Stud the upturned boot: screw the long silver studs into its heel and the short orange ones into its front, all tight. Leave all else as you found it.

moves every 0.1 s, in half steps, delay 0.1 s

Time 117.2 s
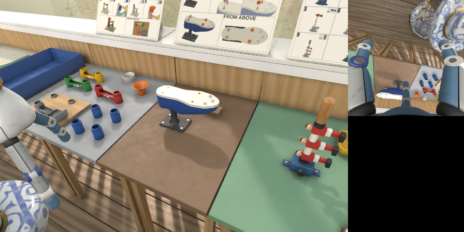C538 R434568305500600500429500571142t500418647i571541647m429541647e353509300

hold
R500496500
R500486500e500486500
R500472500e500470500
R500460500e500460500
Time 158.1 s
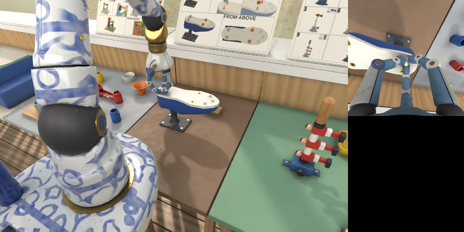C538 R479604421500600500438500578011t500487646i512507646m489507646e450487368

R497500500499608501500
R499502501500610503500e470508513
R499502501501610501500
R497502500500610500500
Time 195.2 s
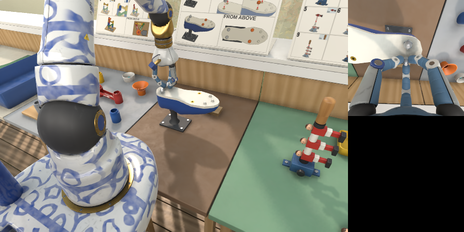C538 R484604430500600500460500592011t500486645i512507646m489507646e450492375

R499500499500616500500
R499500499499616501500e468510513
R500500500499616501500
R499500499499618501500
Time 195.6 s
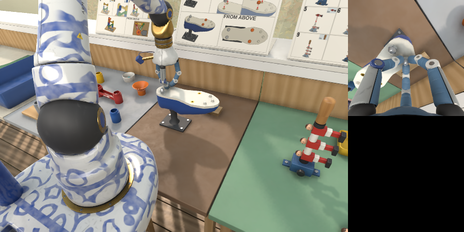C538 R485604430500600500545500589011t500486645i511507646m489507646e444494377

R499500499500616500500
R499500499500618500500e462518516
R499500499499618501500
R500500500499614501500
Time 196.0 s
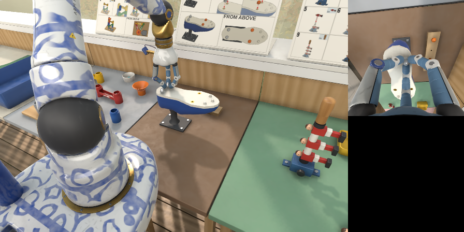C538 R485604430500600500597500523011t500486645i511507646m489507646e437497380

R500500500500596500500
R500500500500572500500t500509495i486493492m513492492
R499498501500542500500t500503499i495498498m505497498
R499496501t500499500i501500500m499500500
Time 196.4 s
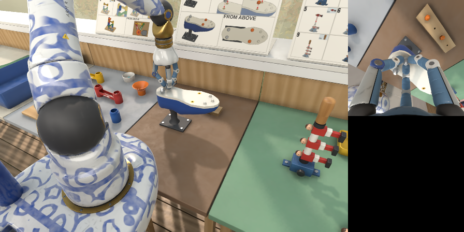C538 R485604430500600500592500460011t500486645i511507646m489506646e433500382

R500496500500486500500t500499500i501500500m499500500e497500500
R500496500500462500500t500498499i502500499m499501499
R500498500500432500500t500497499i502501499m499501499
R500500500500408500500t500497500i503502500m498502499
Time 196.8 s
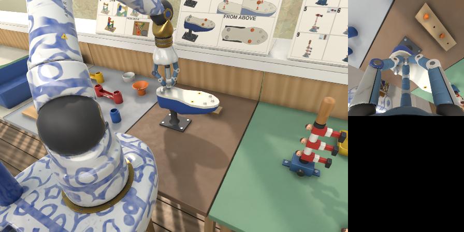C538 R485603430500600500597500475015t500484645i513508646m486508646e434498381

R501500499501396499500
R500498500501396499500i501501500m499501500
R500498500501396499500i501501501m498501501
R500500500500394500500t500499501i502501501m498501501e525488488
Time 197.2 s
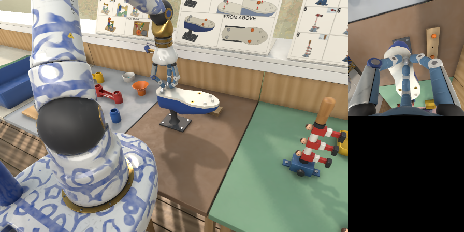C538 R484603430500600500587500549020t500482645i516509646m485509646e441494378

R501500499500394500500t500498501
R500498500500396500500
R500498500500396500500m499500500
R500500500500394500500
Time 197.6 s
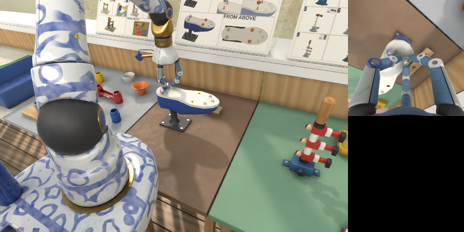C538 R484603430500600500535500593024t500480646i517510647m483510646e446493376

R500500500501394499500
R500500500501394499500e521494490
R500500500500394500500
R500500500500398500500
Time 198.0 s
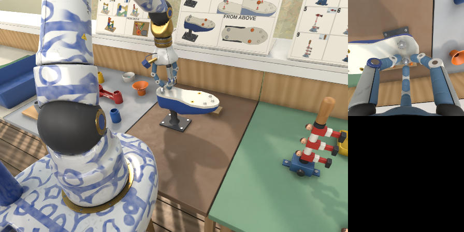C538 R484603430500600500449500586024t500480646i517510647m483510646e453491373

R501502499500414500500
R499502499500436500500t500502500i497498500m502499500
R500502500500462500500t500504500i495497500m504498500
R500500500500484500500t500504500
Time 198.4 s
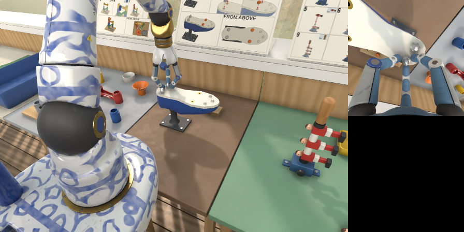C538 R484604430500600500411500545022t500481646i516509647m483509646e456490372

R500500500t500504500i495497499m504498500
Rt500504500i495497500m504498500
Rt500502500i499500500m504498500
Rt500502499i496497498m504498498
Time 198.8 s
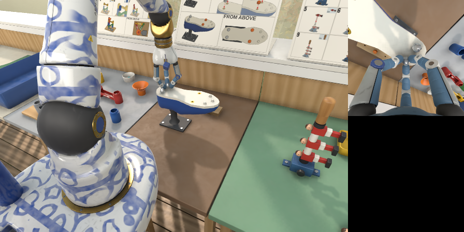C538 R484604430500600500409500541014t500485647i512507648m487508647e457490372

Rt500508496i488493493m511494494
R500500500500502500500t500511495i485491491m513492492
R501500499500508500500t500510495i486492491
R500500500500530500500
R500500500500556500500
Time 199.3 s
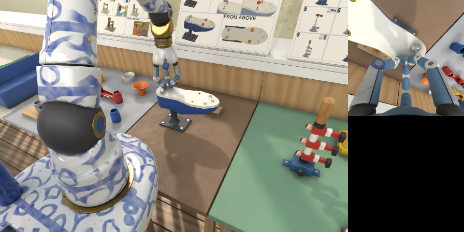C538 R484604430500600500414500551011t500486646i511506646m488507646e456490372

R500500500500584500500i487493492e473504510
R500500500499606501500t500510495i486492492m513492492
R500500500499616501500t500511494i484491490m515491490
R501500499500618500500t500513493i482490489m517490489
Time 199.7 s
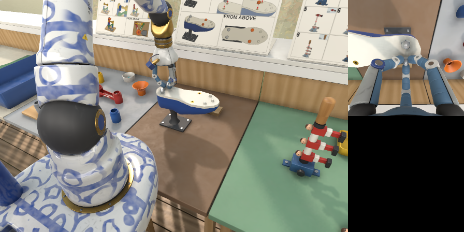C538 R484604430500600500470500595011t500486646i511506646m489507646e450492375

R500500500500616500500i481490488
R500500500499616501500e466512514
R500500500499618501500
R500500500500616500500
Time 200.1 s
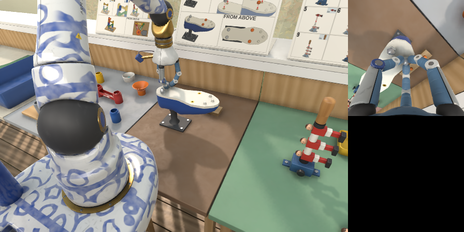C538 R484604430500600500555500584011t500487646i511506646m489507646e444494377

R500500500500616500500
R499502499499616501500e463518517
R500502500499618501500
R500502500500614500500
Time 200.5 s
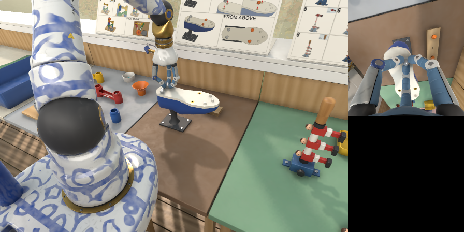C538 R485604430500600500599500511011t500487646i511506646m489507646e437497381

R499500499500594500500
R499500499499570501500t500510495i486492491m513492492
R500500500499540501500t500503499i495497498m504497498
R500498500t500499500i500501500m499500500
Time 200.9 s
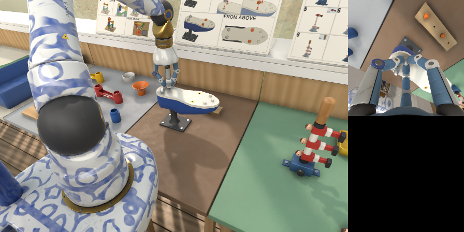C538 R485604430499600500591501458011t500486646i512507646m488507646e433500382

R500496500500488500500t500498500i501500500m499500500
R500496500501464499500t500498500i501501500m499500500e503494494
R500498500501432499500t500498499i501501499m498501499
R499500499501406499500t500497500i503502500m497502500
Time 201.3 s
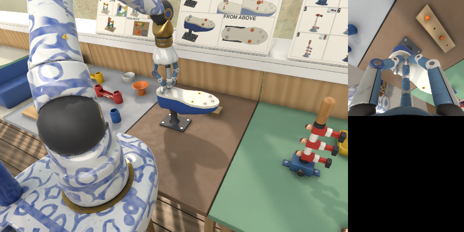C538 R485603430500600500599500483016t500484646i513508647m486508646e434498381

R501500499500396500500m497502500
R500498500500394500500
R500498500501394499500
R500500500501396499500t500499500i502501499e525488488
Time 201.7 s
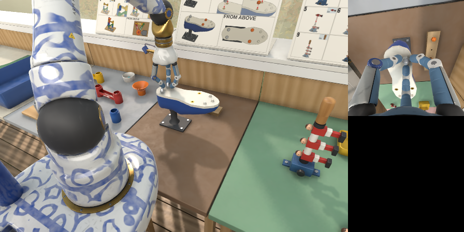C538 R484603430500600500581500558021t500482646i516510647m483510646e441494378

R500500500500396500500t500498501i502501500m499500500
R500500500500396500500
R500498500501394499500
R501498499501394499500
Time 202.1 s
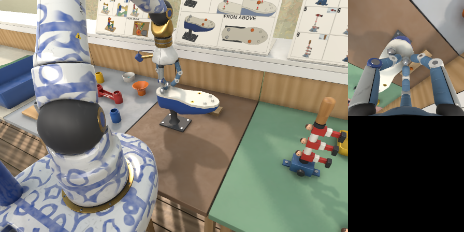C538 R484603430500600500516500599024t500480647i517510647m483510646e447492375

R500498500500396500500
R500500500500394500500e521496493
R500502500500394500500m500501500
R500504500500398500500
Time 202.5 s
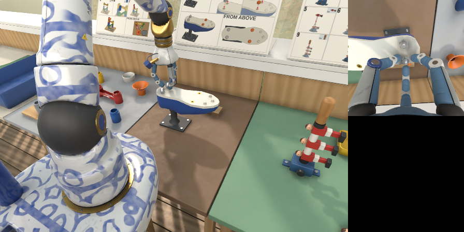C538 R484604430500600500441500581024t500480647i517510647m483510646e452491373

R503504500501416499500
R500504500501436499500t500503500i497498500m502499500
R499502499500462500500t500505500i496497500m504497500
R500500500500484500500t500505500i496497500
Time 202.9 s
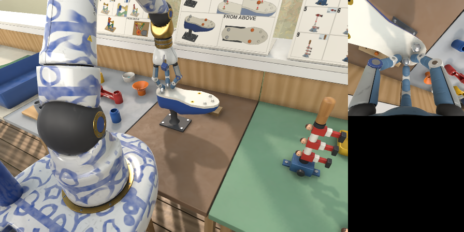C538 R484604430500600500410500543020t500482647i515509647m484510646e456491372

Rt500505500i495497500m504497500
R500502500500500500500t500505500i495497500m504498500
Rt500500499i495496499m504498500
Rt500502499i498498499m501499500
Rt500508496i491494495m508495495
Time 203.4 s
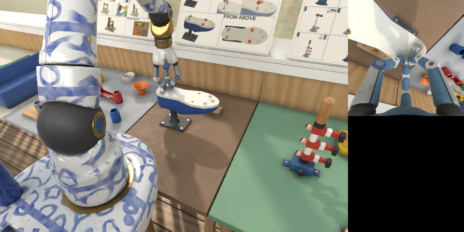C538 R484604430500600500409500541014t500484647i512508648m487507647e456491372

R501502499500504500500t500515494i485491491m515492491
R501502499500508500500t500518491i480488487m519489487
R500502500500526500500
R500502500500548500500
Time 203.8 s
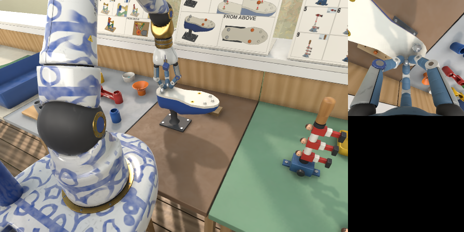C538 R484604430500600500413500549011t500487647i511507647m488507646e456491372

R500500500500572500500
R500500500499592501500e473506513
R500502500499600501500
R500502500500600500500
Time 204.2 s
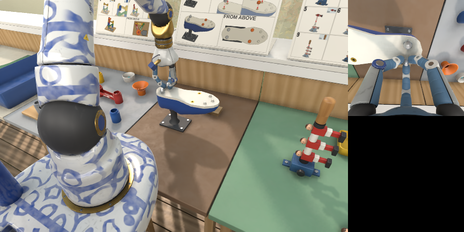C538 R484604430500600500459500591011t500487647i511507647m489507646e451492375

R500502500500600500500
R500502500500600500500
R500502500500600500500
R500502500499600501500e469512514
